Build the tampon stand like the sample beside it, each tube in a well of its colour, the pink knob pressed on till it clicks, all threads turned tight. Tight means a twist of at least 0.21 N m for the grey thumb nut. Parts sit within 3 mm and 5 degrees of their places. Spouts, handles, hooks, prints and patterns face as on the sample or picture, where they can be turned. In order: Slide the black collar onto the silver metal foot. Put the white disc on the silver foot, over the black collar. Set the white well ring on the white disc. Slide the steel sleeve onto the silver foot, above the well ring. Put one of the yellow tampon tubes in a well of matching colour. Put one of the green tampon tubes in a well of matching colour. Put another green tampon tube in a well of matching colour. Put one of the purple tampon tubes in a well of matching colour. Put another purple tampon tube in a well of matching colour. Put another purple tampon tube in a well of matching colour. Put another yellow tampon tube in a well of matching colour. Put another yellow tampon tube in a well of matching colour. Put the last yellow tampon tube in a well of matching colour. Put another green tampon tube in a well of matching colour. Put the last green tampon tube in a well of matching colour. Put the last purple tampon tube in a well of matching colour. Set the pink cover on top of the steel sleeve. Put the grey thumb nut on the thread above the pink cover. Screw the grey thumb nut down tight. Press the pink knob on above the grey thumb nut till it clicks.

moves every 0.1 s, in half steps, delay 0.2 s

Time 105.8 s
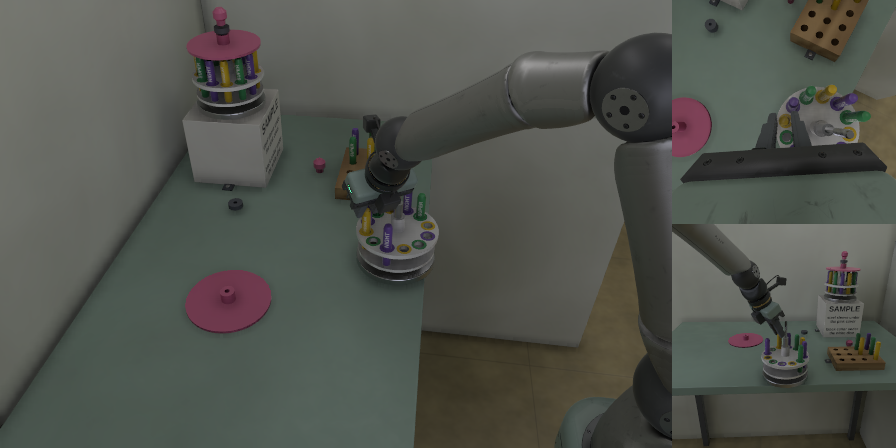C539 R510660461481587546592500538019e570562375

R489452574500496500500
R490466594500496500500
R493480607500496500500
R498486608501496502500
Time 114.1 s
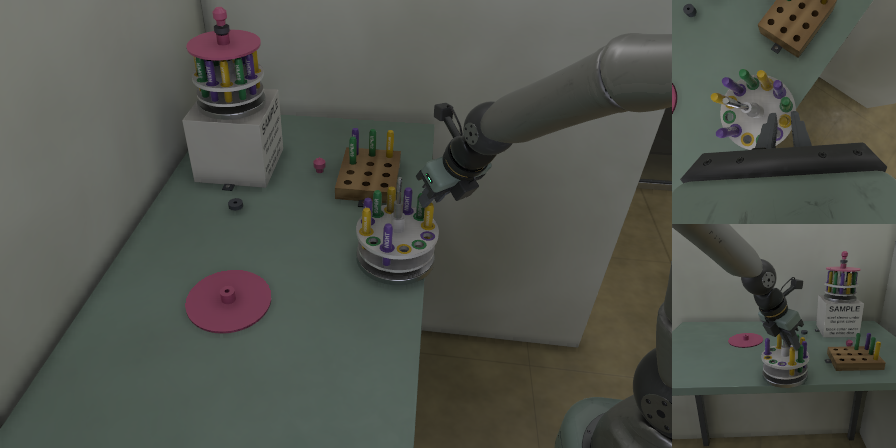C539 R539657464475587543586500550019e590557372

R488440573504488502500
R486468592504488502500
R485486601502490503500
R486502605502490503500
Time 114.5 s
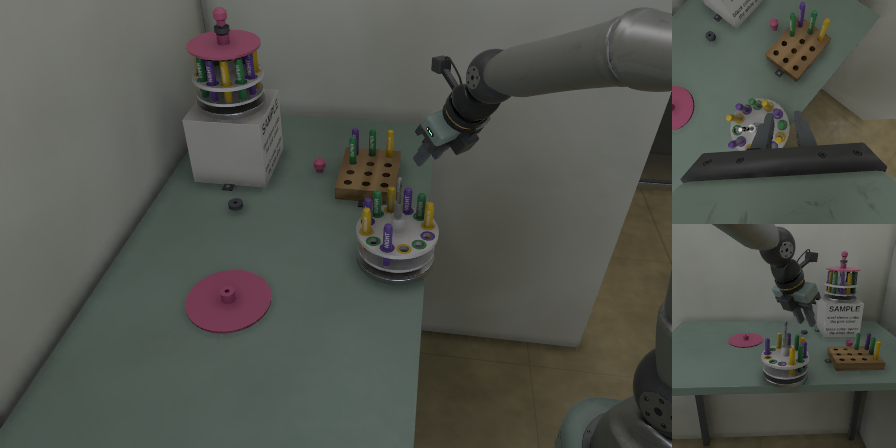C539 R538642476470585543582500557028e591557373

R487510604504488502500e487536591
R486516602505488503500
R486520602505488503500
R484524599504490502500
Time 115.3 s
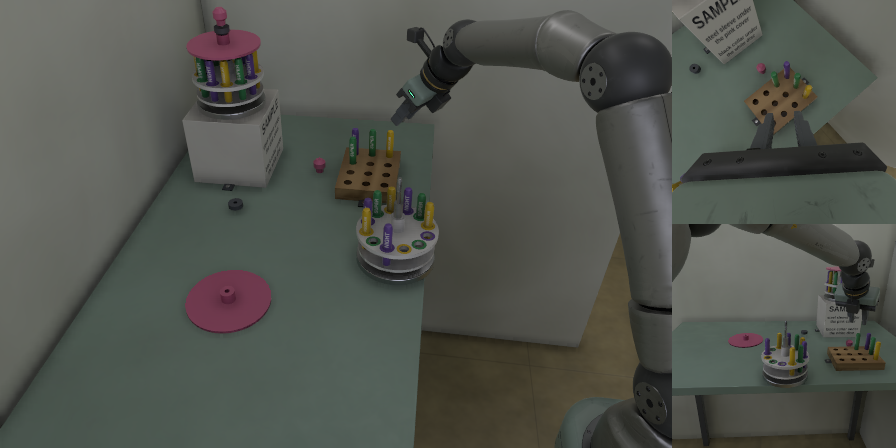C539 R531648521461582541571500570028e583576412

R488556583
R492568557
R496570531
R500554513
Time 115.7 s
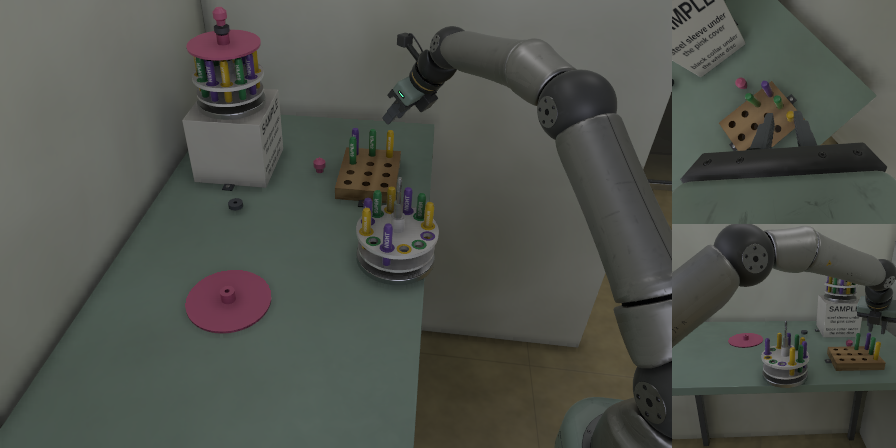C539 R529659540460582540571500570028e579595429

R499536506
R500518500
R499510498
hold
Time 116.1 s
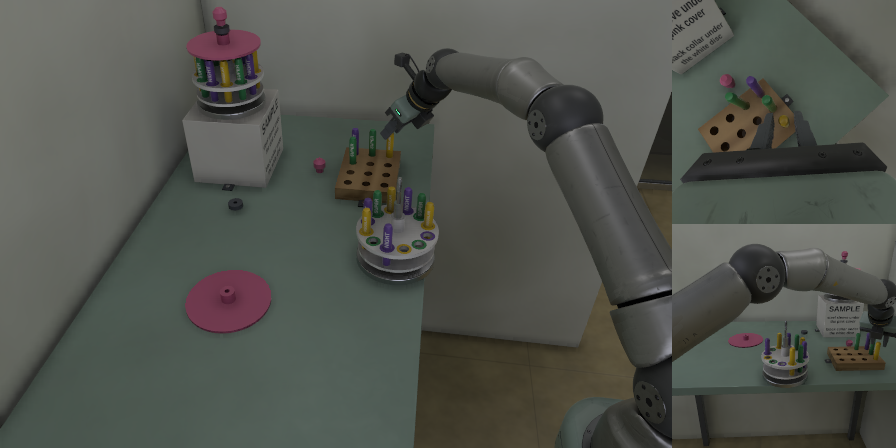C539 R529670543460582541571500570028e579603434

hold
hold
R500500500500500500486
hold
hold
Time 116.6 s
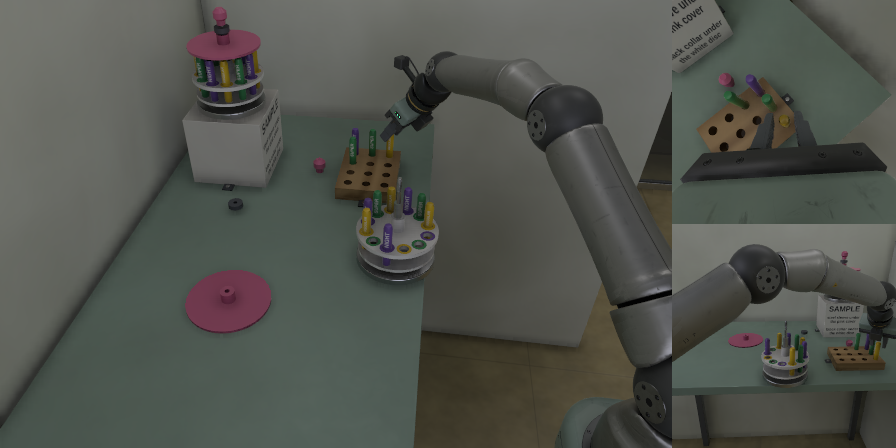C539 R528670543460582541571500570028e579603434

R500500500500500500497
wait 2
R500496500500500500496
R500480500500500500509
R502458499
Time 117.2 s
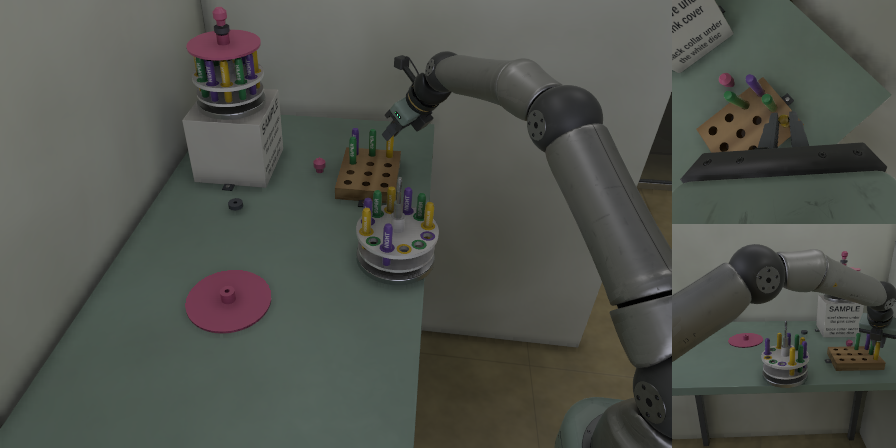C539 R528670543460582541571500570015e579603434

R505430491
R511408481
R519406460
R528420438
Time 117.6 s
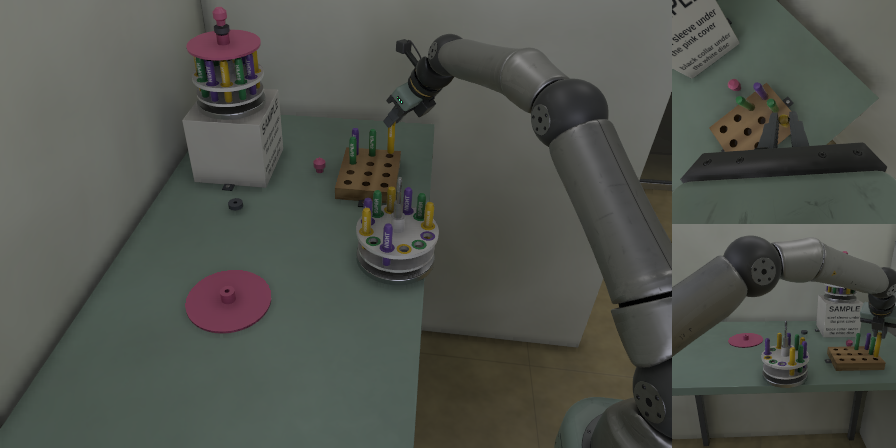C539 R529659542460582541571500570015e579600432

R530434418
R530448408
R526462401
R520470396
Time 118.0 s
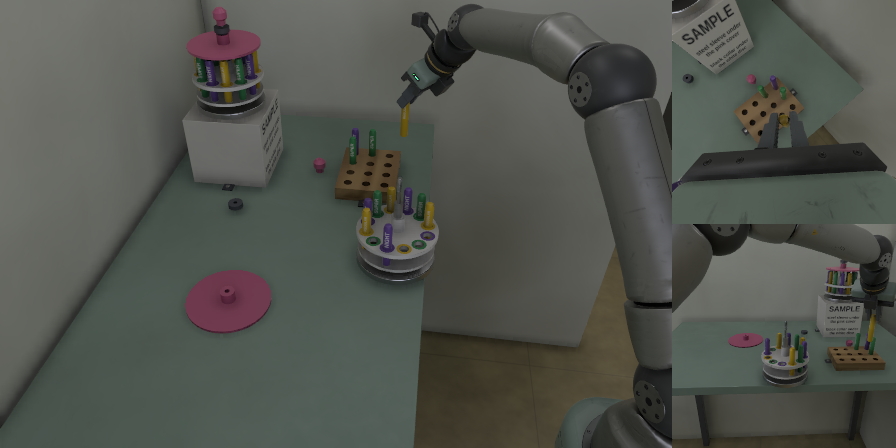C539 R535642527460582541571500570015e584583419

R512476392
R506480391
R501486390
R495488390
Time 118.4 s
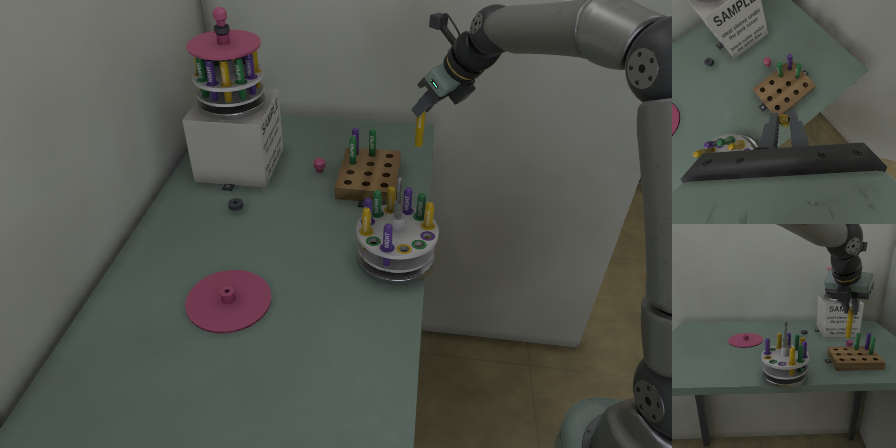C539 R539636504460582541571500570015e589567399

R491492391
R485496390
R476502392
R472508395
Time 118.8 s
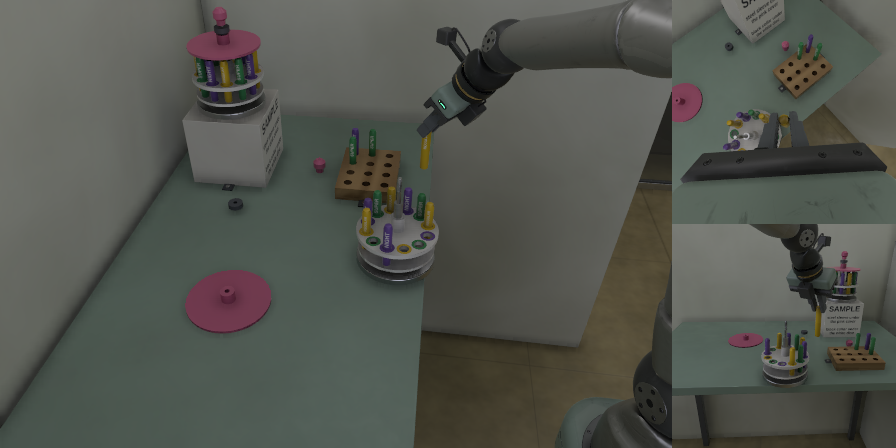C539 R538633479460582541571500570015e593558378

R465522400
R463536407
R467556432
R476568456
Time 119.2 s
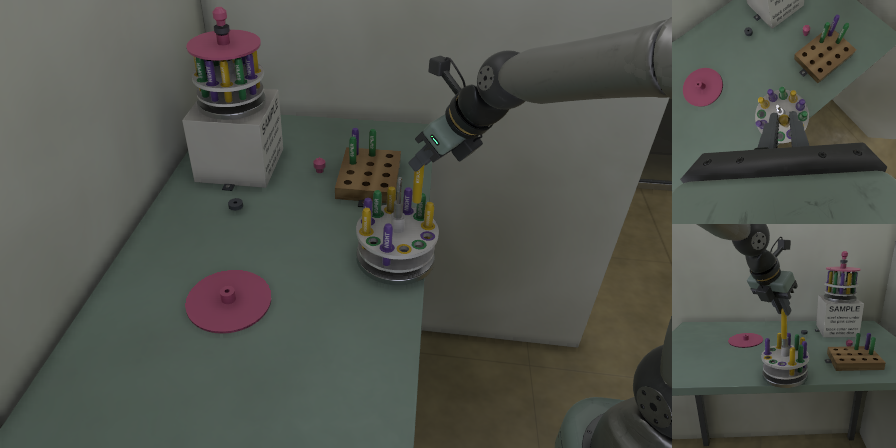C539 R531637456460582541571500570015e597555361

R486560478
R494538492
R500520500
R501510502
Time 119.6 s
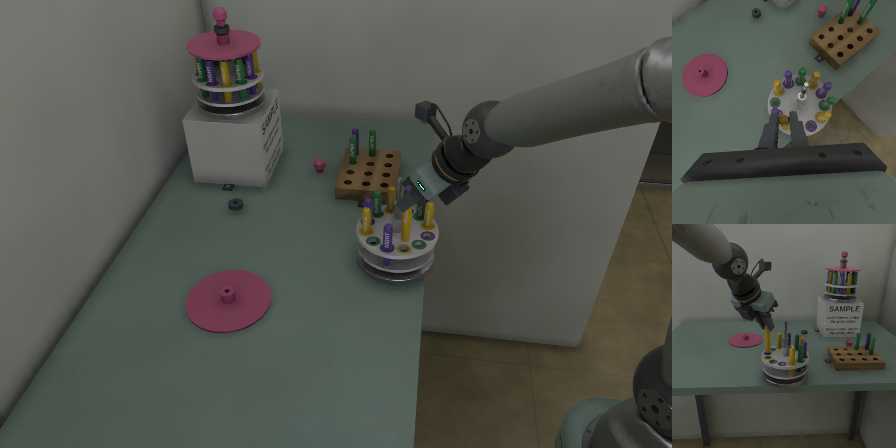C539 R527649448460582541571500570015e596555360

R500504500
R500504500
R500502500
hold
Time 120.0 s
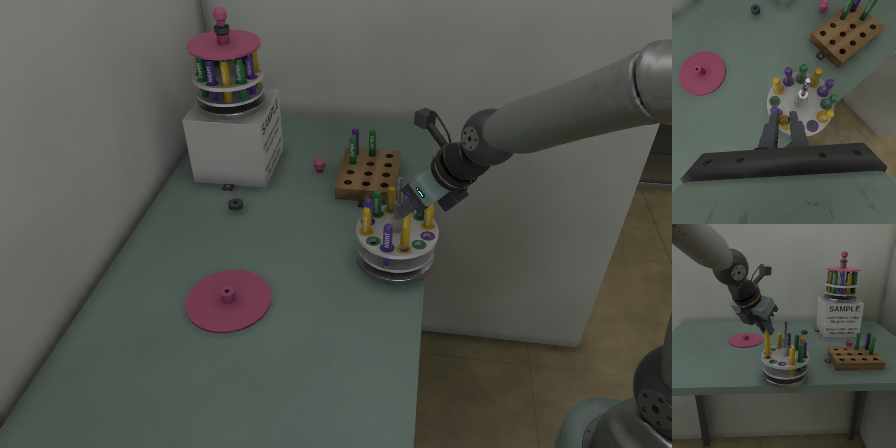C539 R526651448460582541571500570015e595555362

hold
R500502500
R500506500
R499512498
R499516498
R500522500
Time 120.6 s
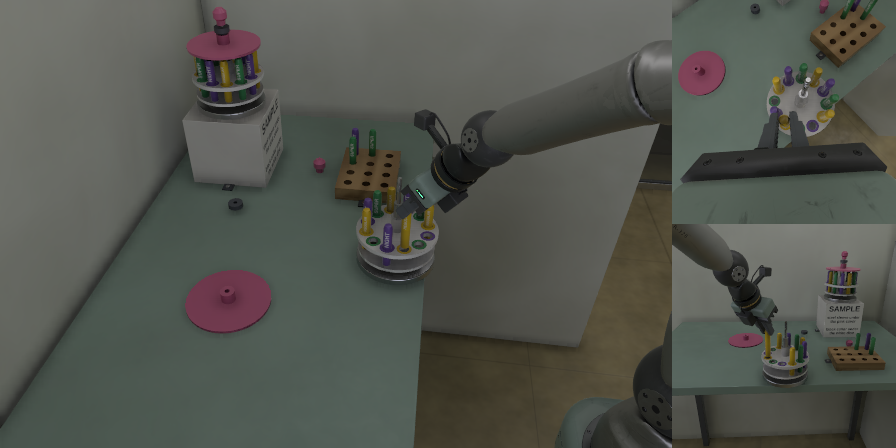C539 R526652448460582541571500570015e595555362

R500526500
R500528500
R500526500
R500522500
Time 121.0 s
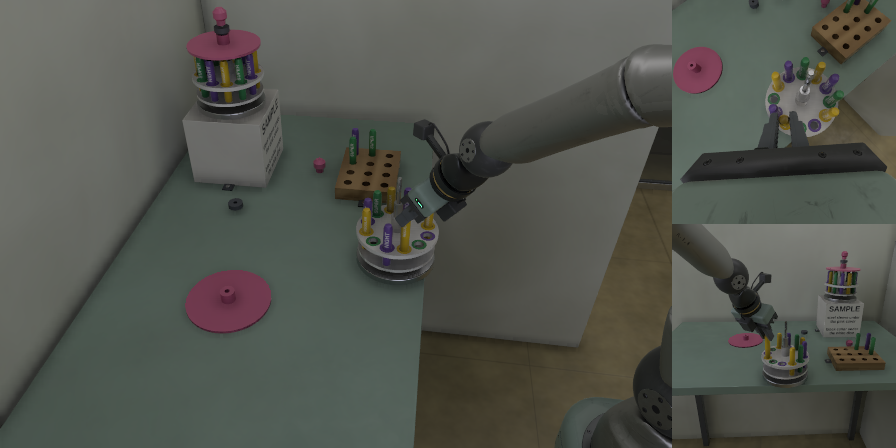C539 R526657448460582541571500570015e594556365

R500518500
R500512500
R500508500
hold
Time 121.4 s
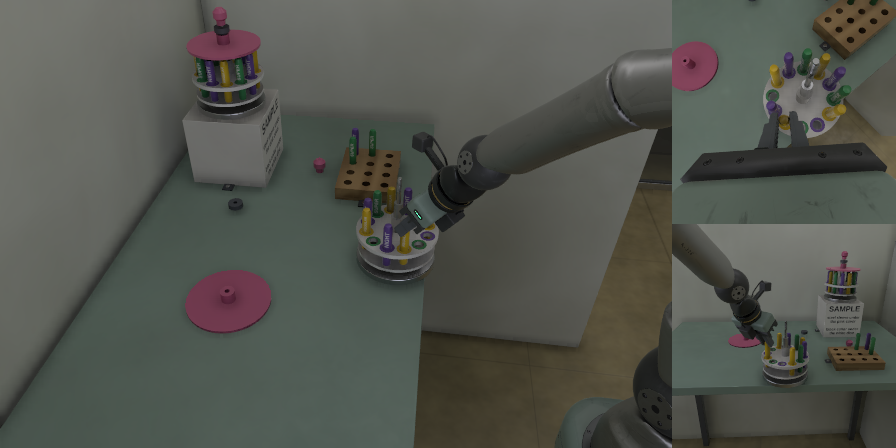C539 R526662448460582541571500570015e592556368

hold
hold
R500500500500500500510
R500500500500500500504
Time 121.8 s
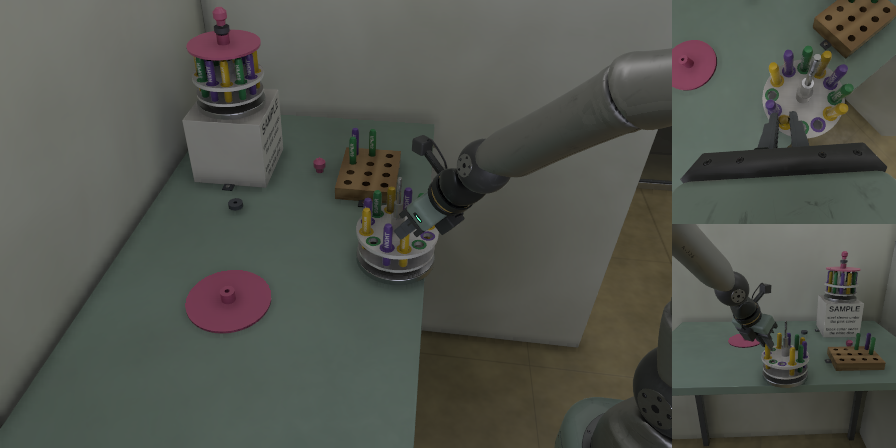C539 R526663448460582541571500570015e592556369

hold
hold
hold
hold
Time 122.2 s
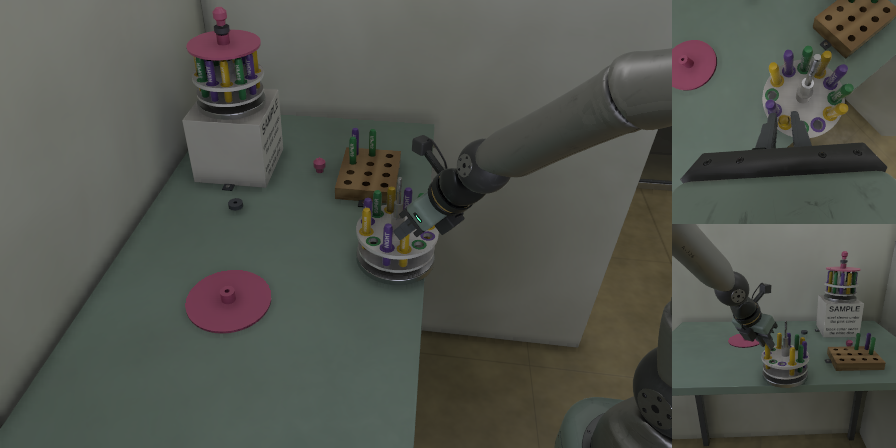C539 R526663448460582541571500570019e592556369

hold
R500480500
R501458502
R506432511
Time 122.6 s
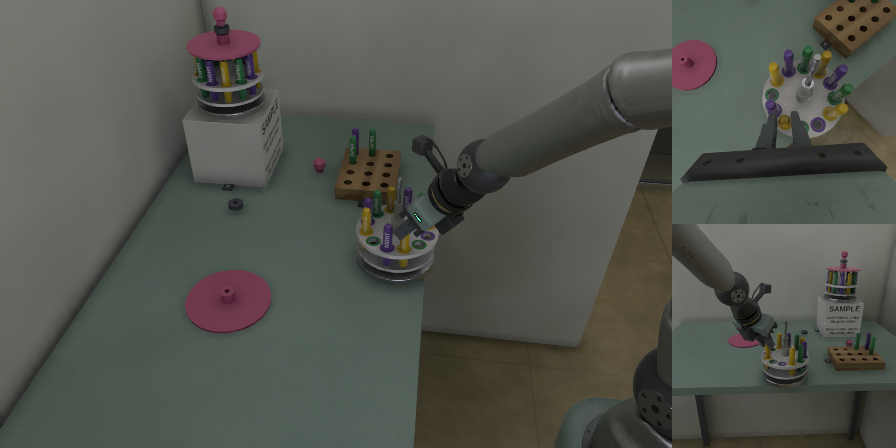C539 R526662448460582541571500570019e592556369

R509414528500500500509
R515418555
R517438580
R514462599
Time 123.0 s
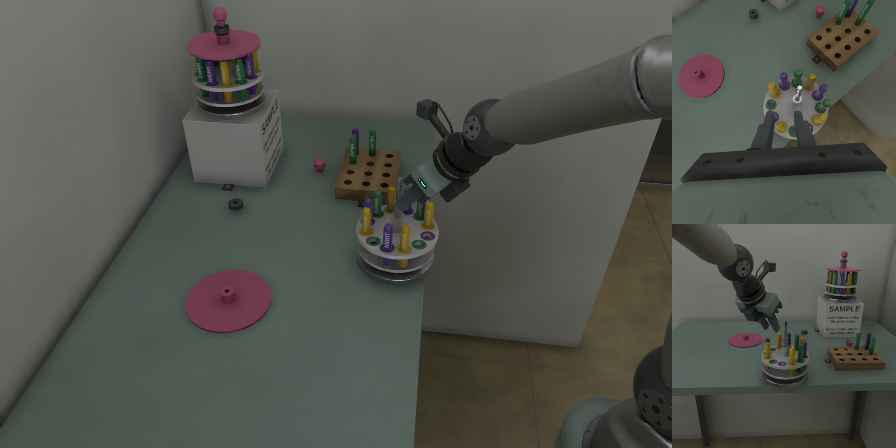C539 R528647452460582541571500570028e595555362

R507478606
R500490607500504500500e480518582
R495496608499508498500
R489502610499510498500
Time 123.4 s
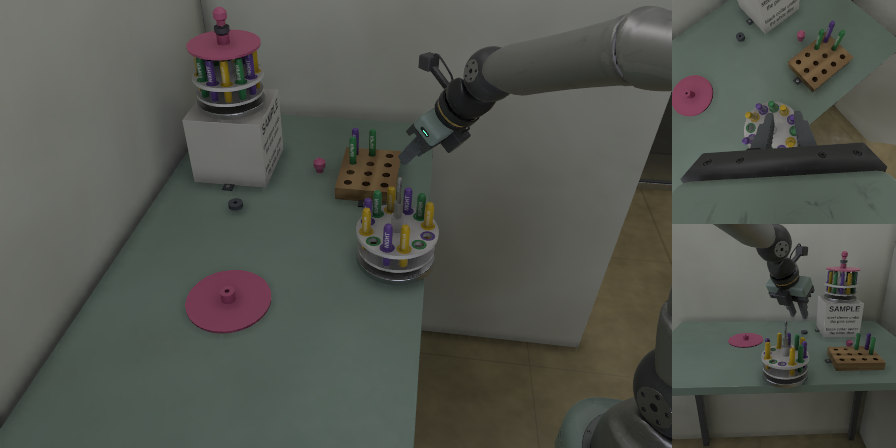C539 R530639474460582540571500570028e592557372

R481510609499510498500
R476514605499510498500
R472516603499510498500
R464520600499510498500
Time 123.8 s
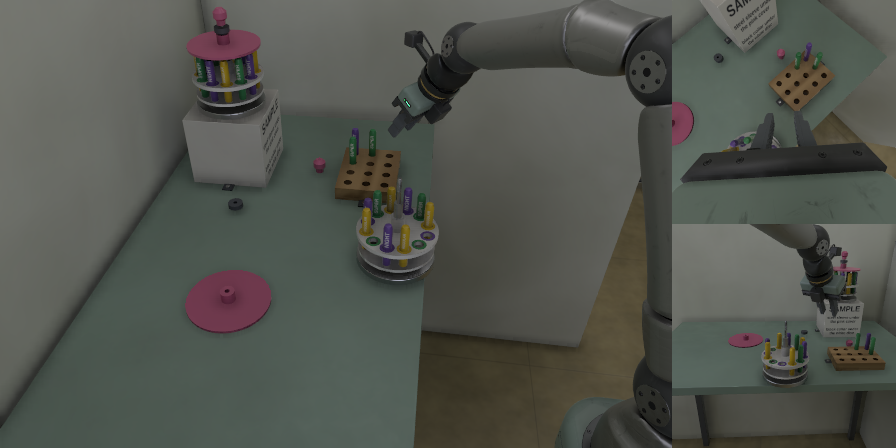C539 R527640498465584542576500565028e586564392

R460524598499512498500
R453530593499510498500
R449540588499510498500
R449554578499510498500
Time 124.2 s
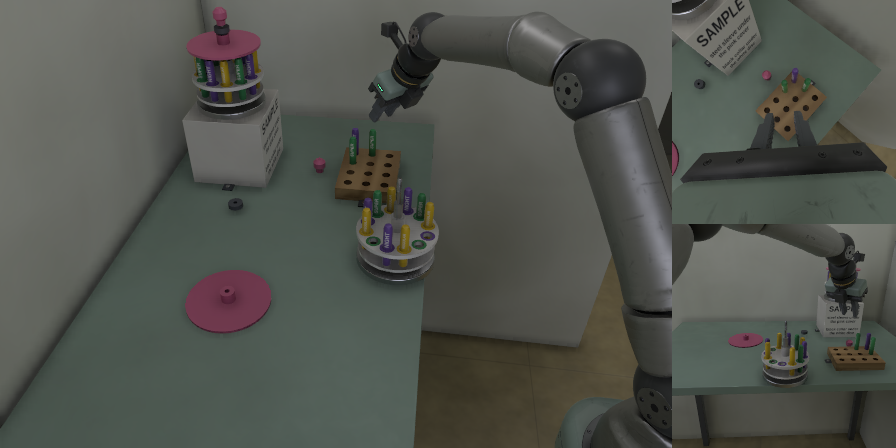C539 R519645519469585542581500558028e576578411

R451566564499510498500
R465576543500508500500
R480580523500506500500
R493558508
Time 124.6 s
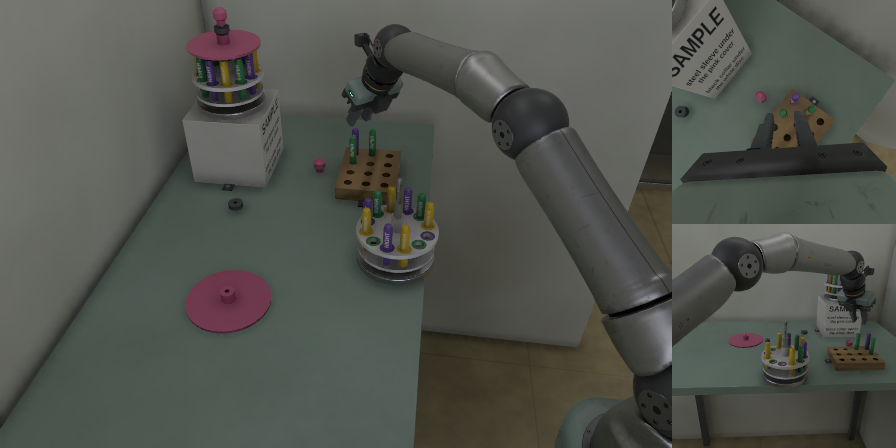C539 R509658535474587543585500552028e564601427

R497538502
R499518498
R499512498
hold
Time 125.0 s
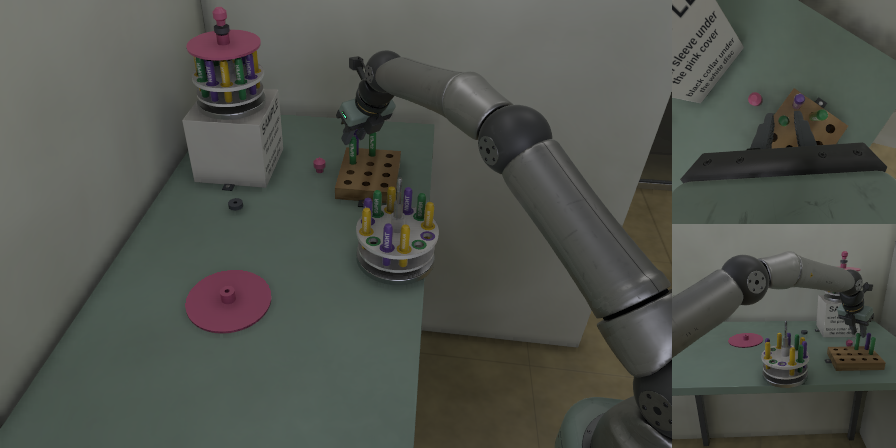C539 R507670537475587543586500551028e561608430

hold
hold
R503500500500502500486
hold
R500500500
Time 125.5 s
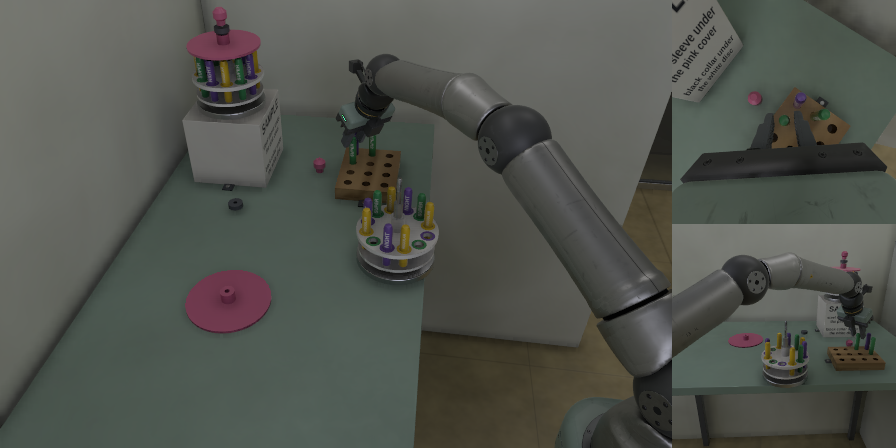C539 R507670537475587543586500551028e561609430

hold
R500490500
R500474500
R500446497
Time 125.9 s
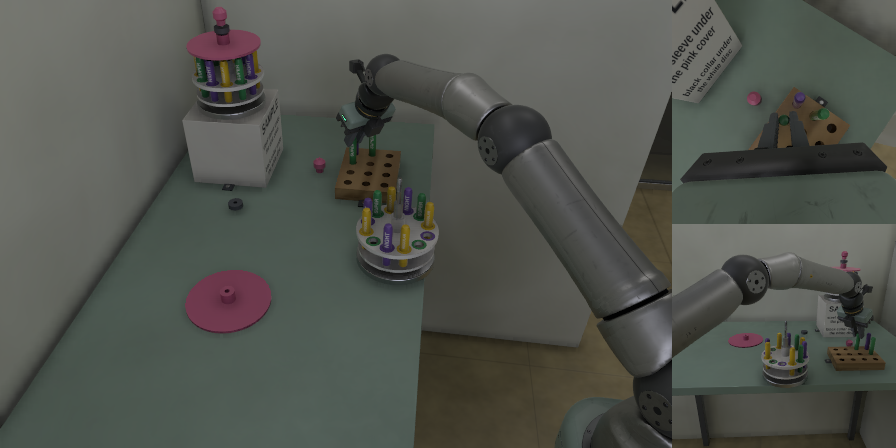C539 R507670537475587543587500550015e561608430

R504420492
R514406479
R525412460
R534424440
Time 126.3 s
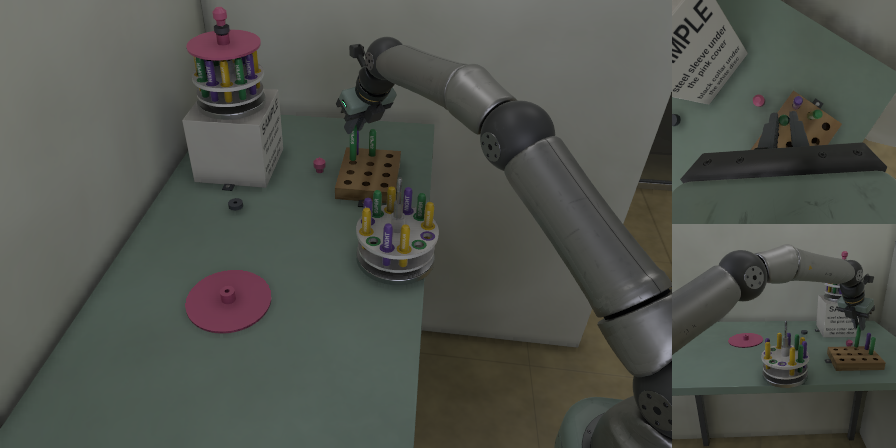C539 R508659536475587543587500550015e561605429

R538440425
R540454415
R541464410
R539472406
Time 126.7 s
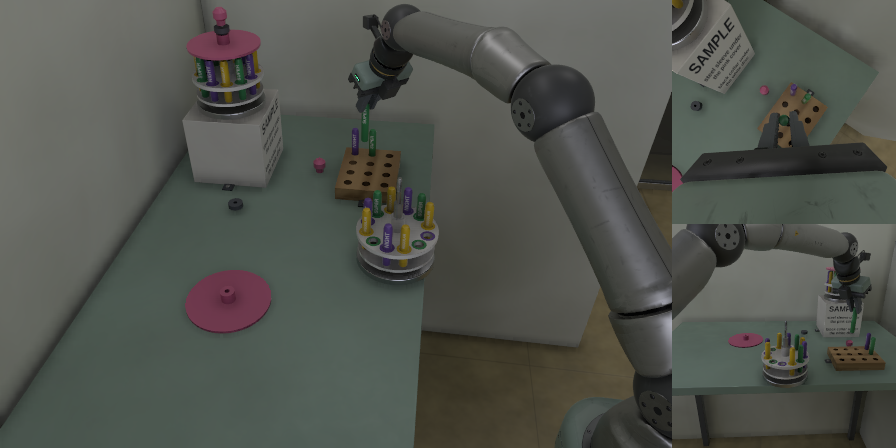C539 R514643524475586544587500550015e567586416

R536478403
R535482402
R532486401
R528490399
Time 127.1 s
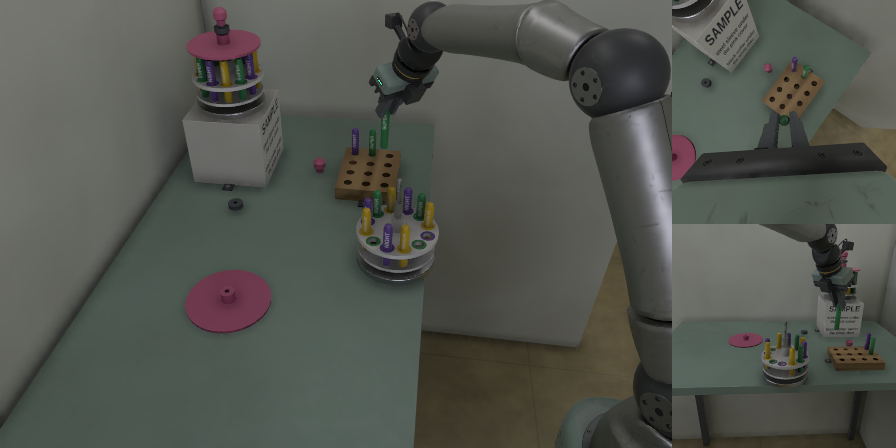C539 R523636503475586544587500550015e576569397

R527494398
R523498396
R520506398
R515518399
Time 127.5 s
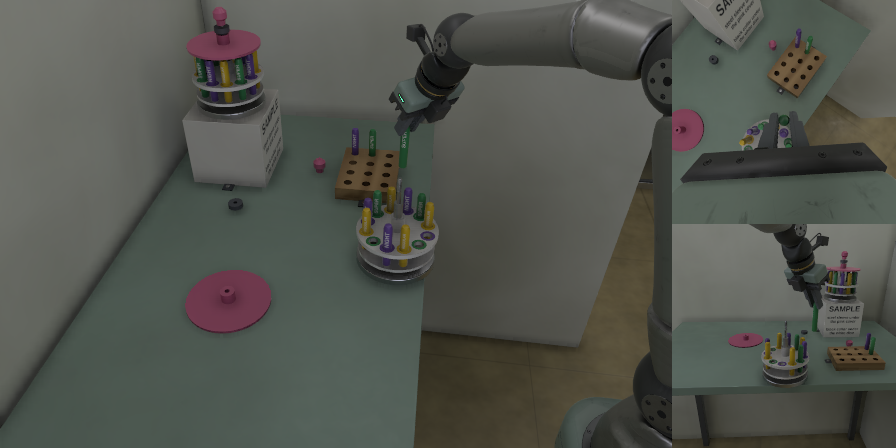C539 R530633481475586544587500550015e586559378

R512532402
R507548418
R504564446
R501564472
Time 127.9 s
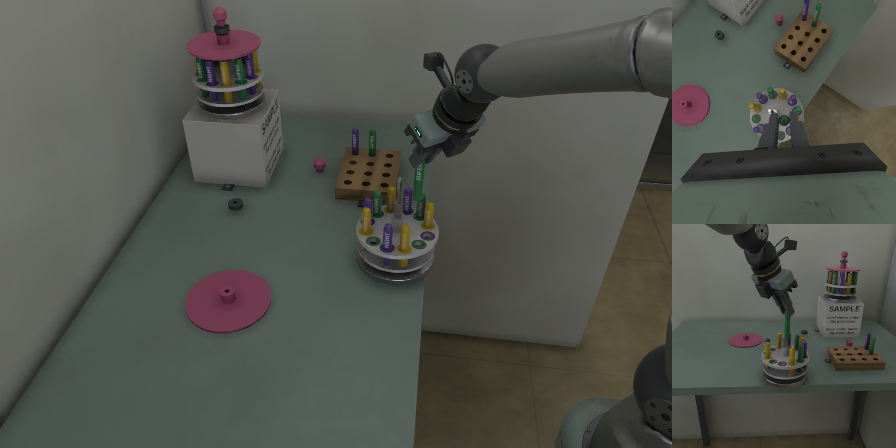C539 R533637459475586544587500550015e595555362

R499546488
R499528498
R500516500
R501506502
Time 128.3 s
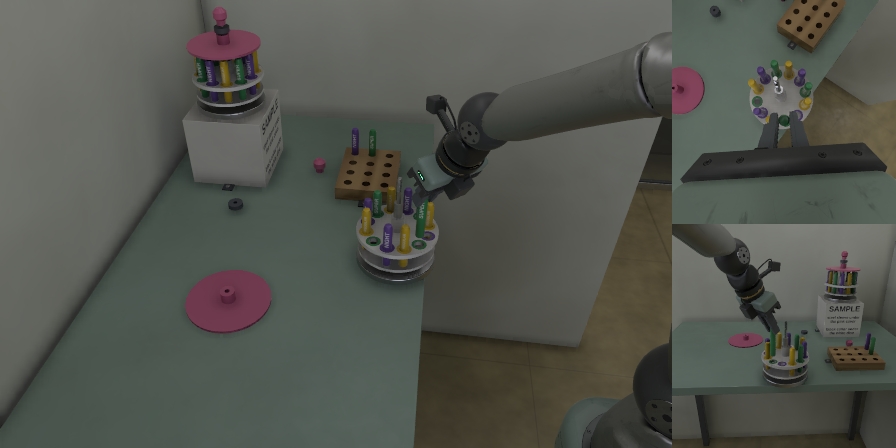C539 R534649451475586544587500550015e596555361

R500502500
hold
R500500500
hold
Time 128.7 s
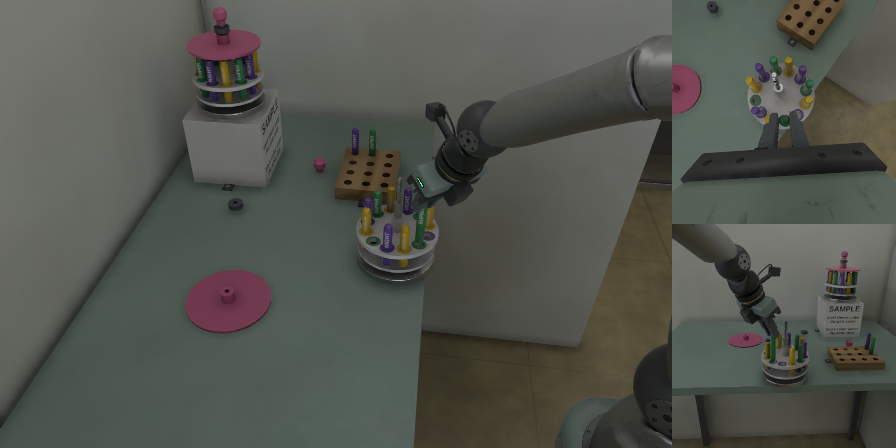C539 R534652451475587543587500550015e595555362

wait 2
R500504500
R502508499
R502512499
R500514500
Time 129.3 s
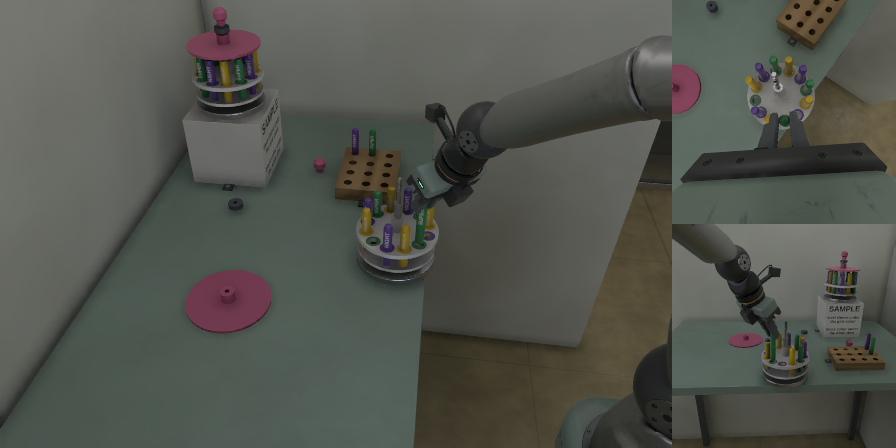C539 R534652451475587543587500550015e595555362

R500522500
R500528500
R500528500
R500526500
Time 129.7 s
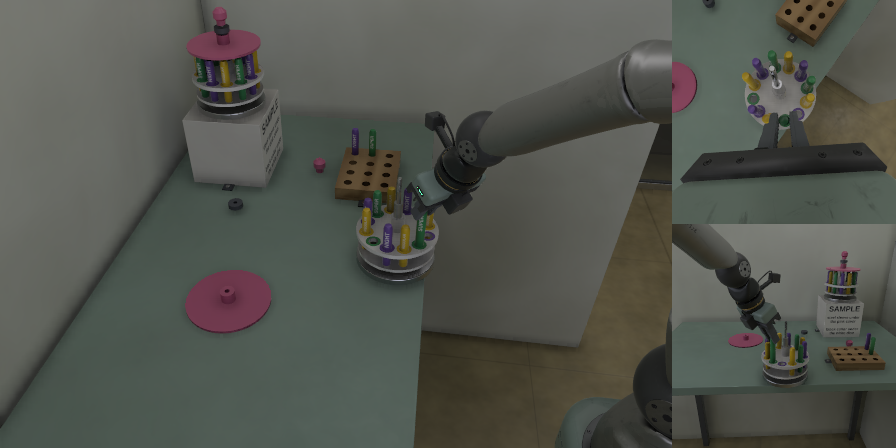C539 R534656451475587543587500550015e593556364

R500522500
R500518500
R500512500
R500506500
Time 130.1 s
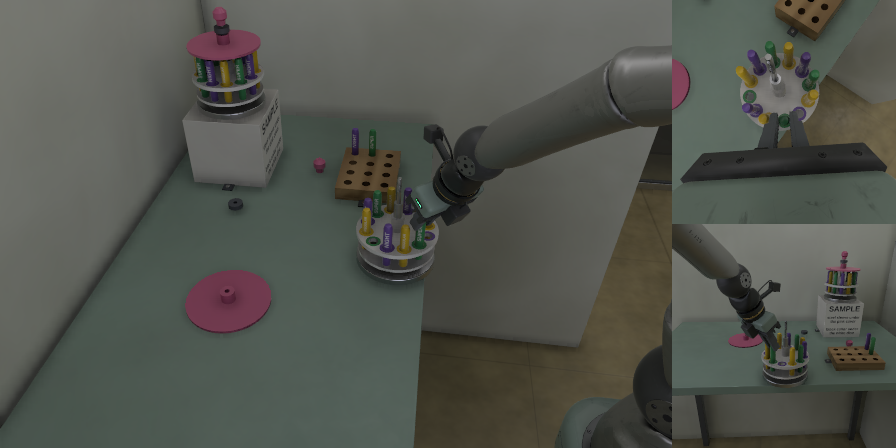C539 R534662451475587543587500550015e591556367

hold
hold
R500500500500500500504
hold
hold
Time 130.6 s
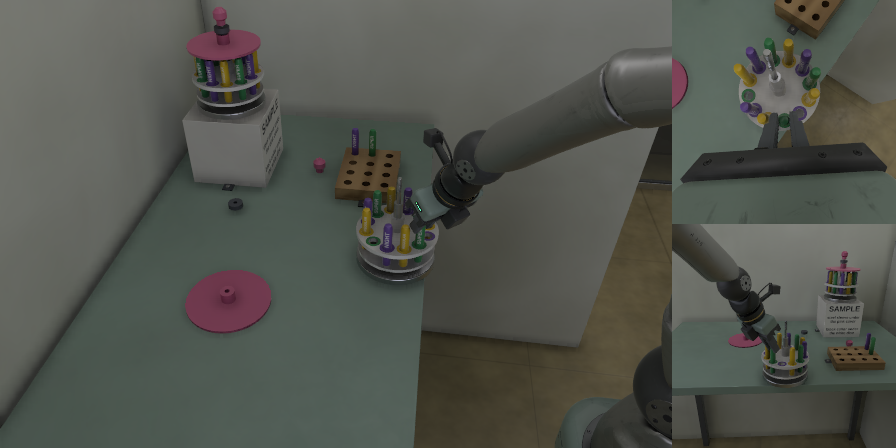C539 R534663451475587543587500550015e590556367

hold
hold
hold
hold
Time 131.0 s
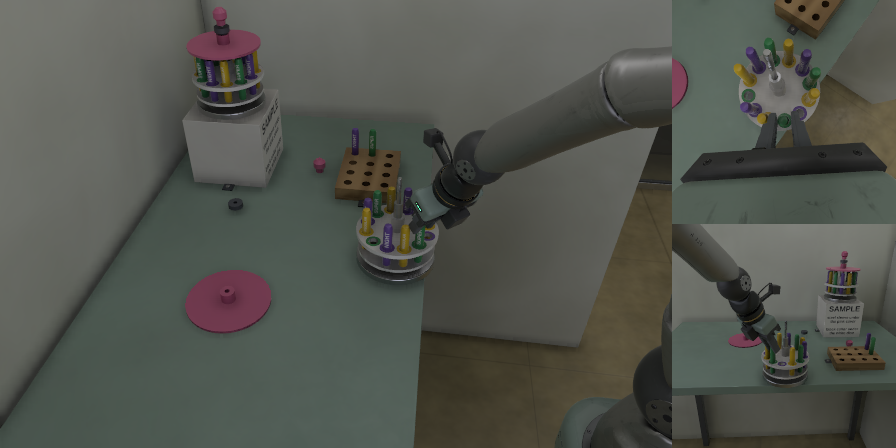C539 R534663451475587543587500550019e590556367

R500482500
R502462503
R508438519
R514426540501500502509
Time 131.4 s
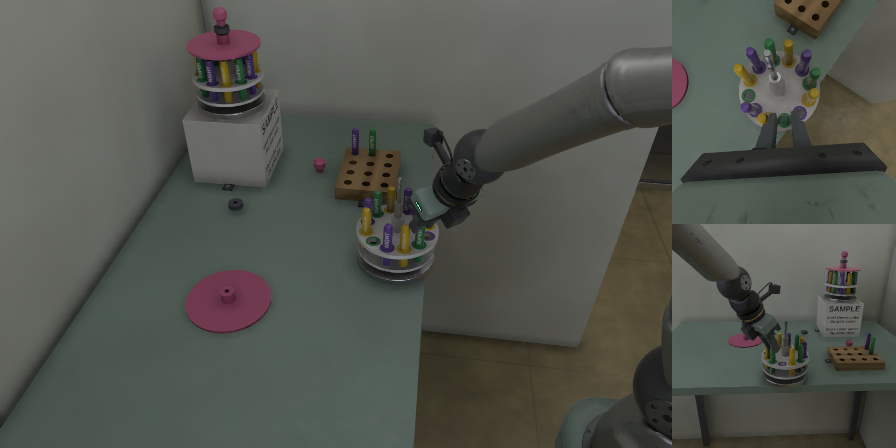C539 R534661451475587543587500550019e591556367

R519436566
R522456590503500500500
R517476603503500500500
R513484607
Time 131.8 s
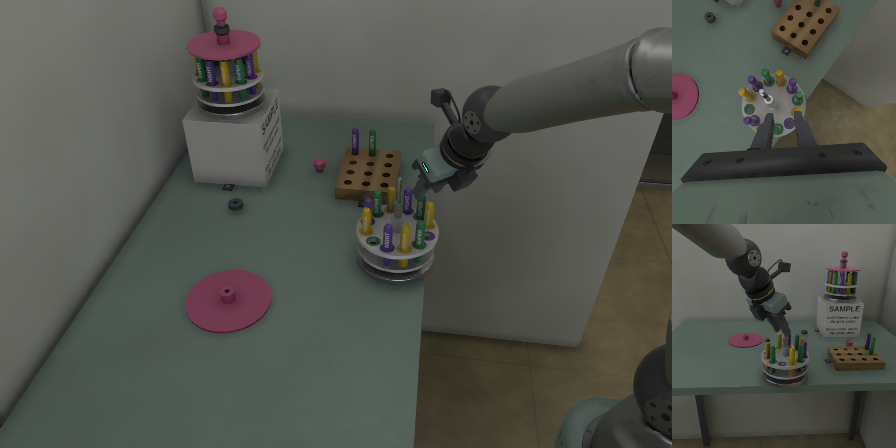C539 R537647459474586544587500550028e594556365

R504490609502500503500e475520575
R498496608504500502500
R494500609
R485502608503500500500
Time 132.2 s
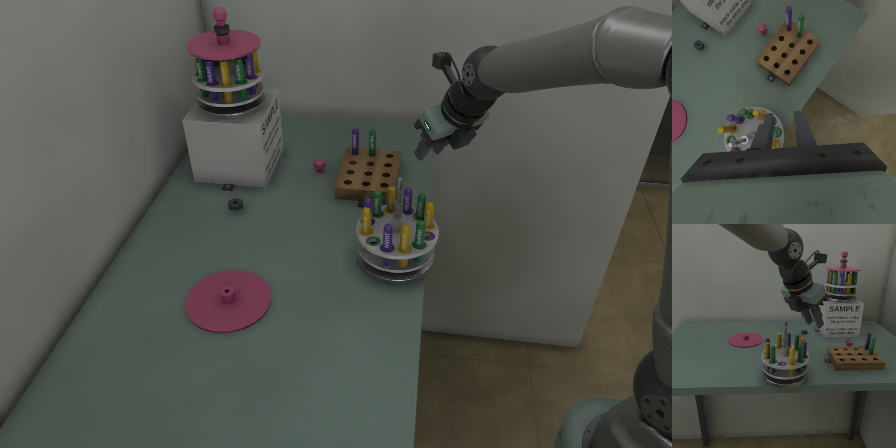C539 R539643482474585545586500550028e588559379

R481506606504502502500
R477508604
R470512605504500502500
R466516603
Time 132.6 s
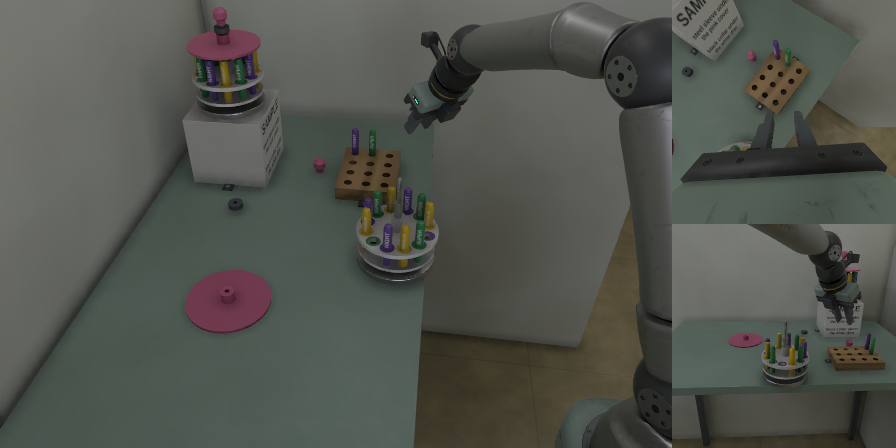C539 R537644506473584546587500550028e581567397

R458522596502500503500
R453532593
R451546584504502502500
R453560570
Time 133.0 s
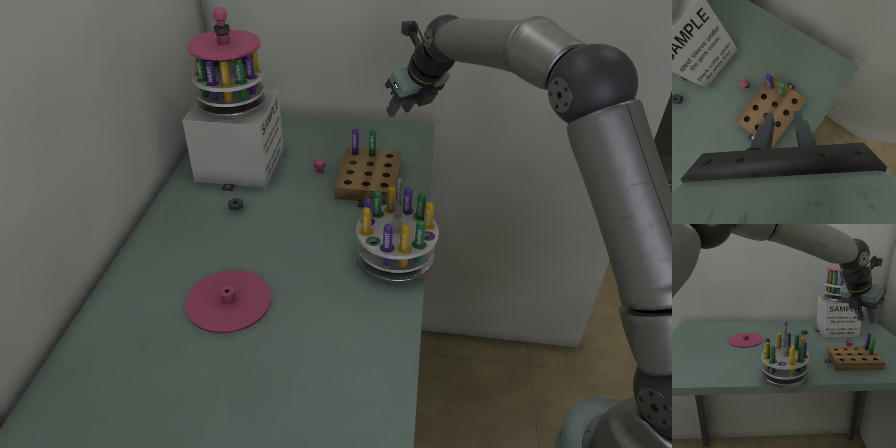C539 R529647529472584547587500550028e575583416

R466572544504500502500
R480578523
R491558507
R496540501
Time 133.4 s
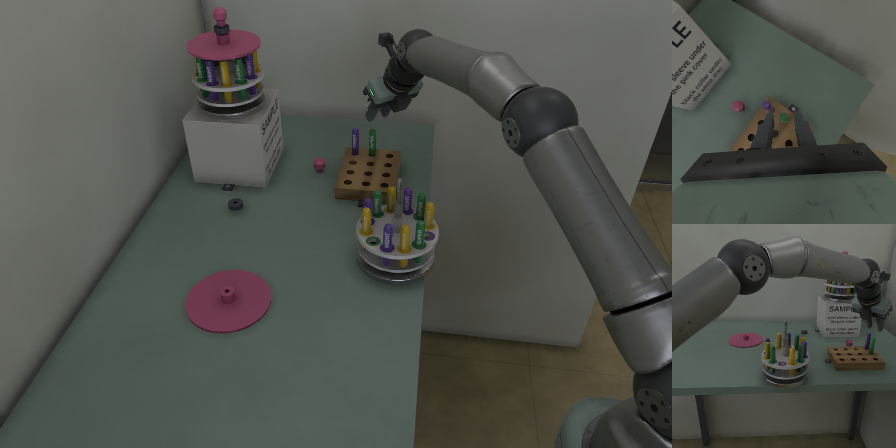C539 R520660544472583549587500550028e568603430

R499520498
R500510500
R500504500
hold
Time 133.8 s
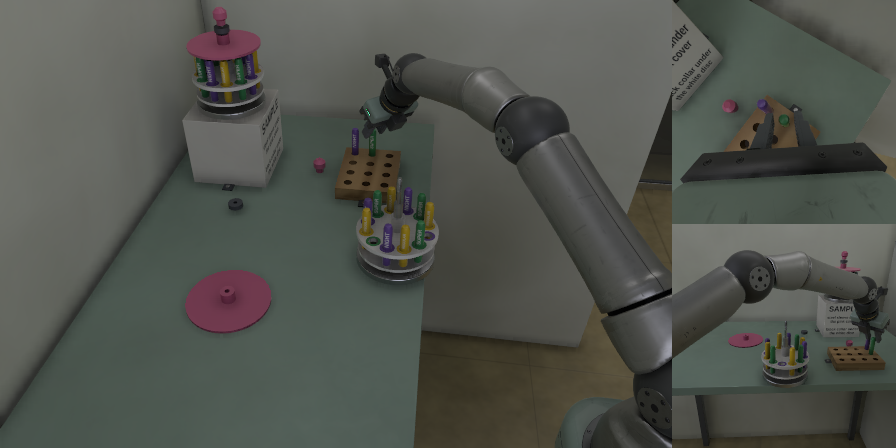C539 R519670545472582550587500550028e567606432

hold
hold
R500500500500500500486
hold
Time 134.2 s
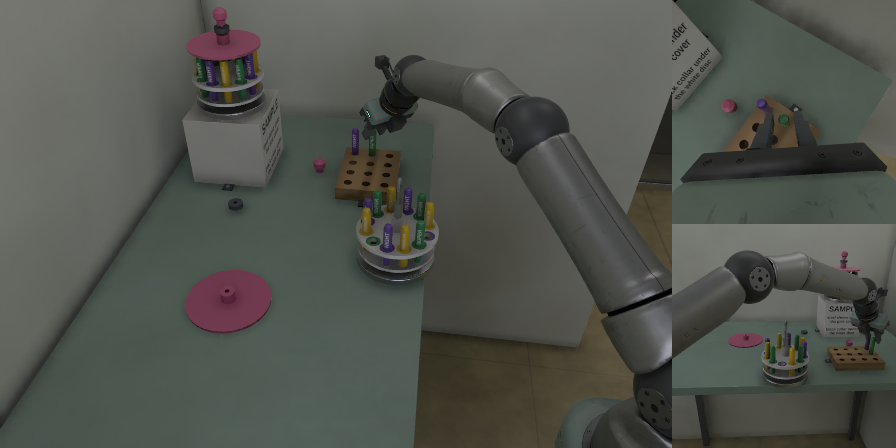C539 R519670545472582550587500550028e567606432

hold
R500500500500500500497
hold
R500500500500500500496
R500498500500500500509
R500482500
R499462498
R498434491
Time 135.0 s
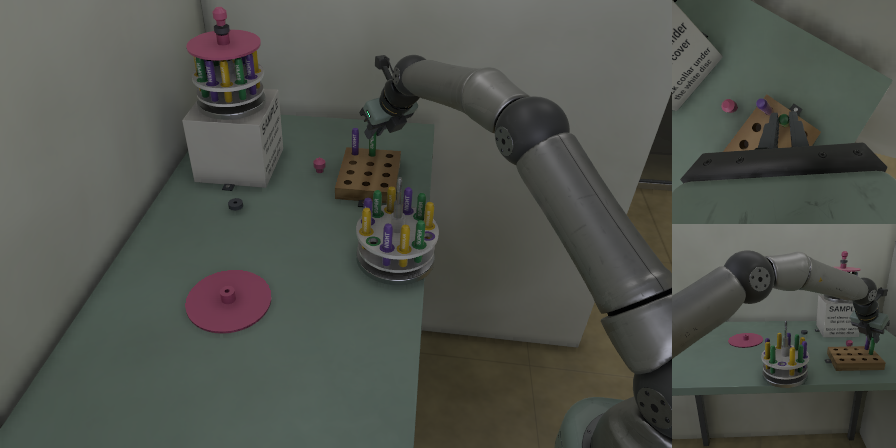C539 R519670545472582550587500550015e567606432

R498414478
R498410456
R496420437
R495432422
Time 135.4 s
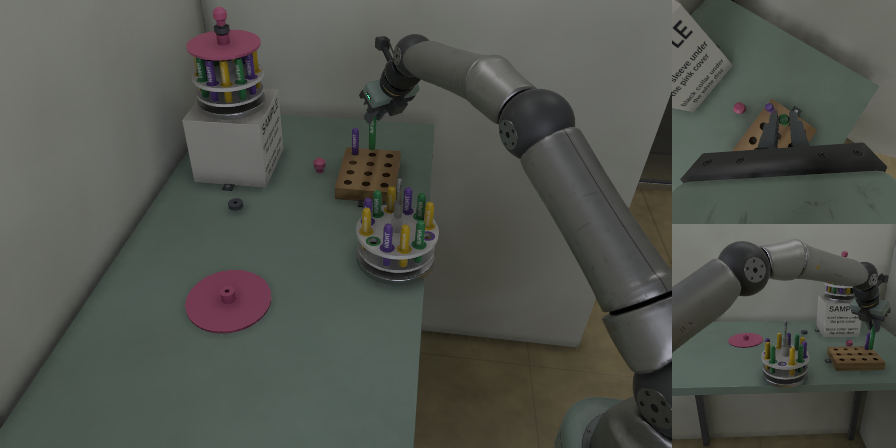C539 R519657542472582550587500550015e567601429

R495440412
R495446410
R496450407
R495454405
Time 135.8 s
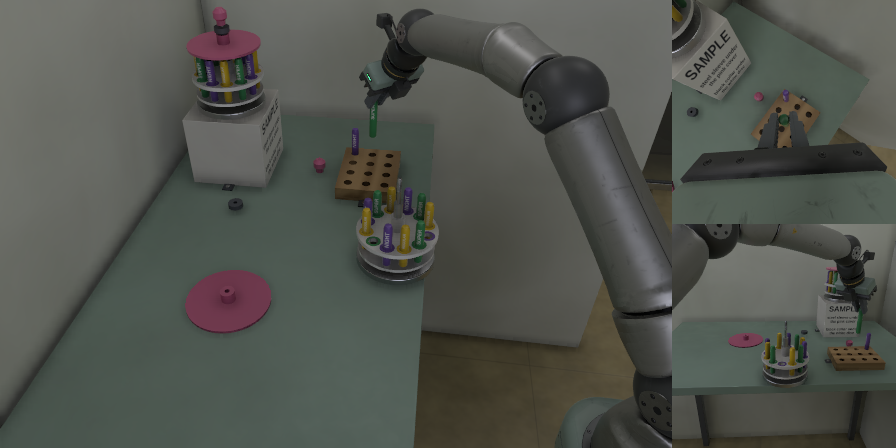C539 R518641526471582550587500550015e569583414

R493458404
R492462402
R494464401
R492468399
